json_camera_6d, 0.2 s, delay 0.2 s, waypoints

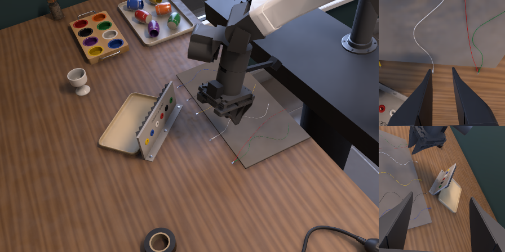R 86 -346 1009, -26 90 -35, -85 -38 -36, 75. L 101 -21 930, -15 79 59, 63 53 -56, 27. Camera 1547, -10 -66 -75
{"right": {"position": [0.086, -0.346, 1.009], "rotation": [0.454, -0.204, -0.868, -0.853, -0.381, -0.357], "gripper": 0.075}, "left": {"position": [0.101, -0.021, 0.930], "rotation": [0.761, -0.292, 0.579, 0.632, 0.534, -0.561], "gripper": 0.027}}

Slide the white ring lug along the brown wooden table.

{"right": {"position": [0.086, -0.347, 1.009], "rotation": [0.453, -0.203, -0.868, -0.853, -0.381, -0.356], "gripper": 0.075}, "left": {"position": [0.063, -0.006, 0.932], "rotation": [0.810, -0.222, 0.543, 0.555, 0.590, -0.587], "gripper": 0.027}}
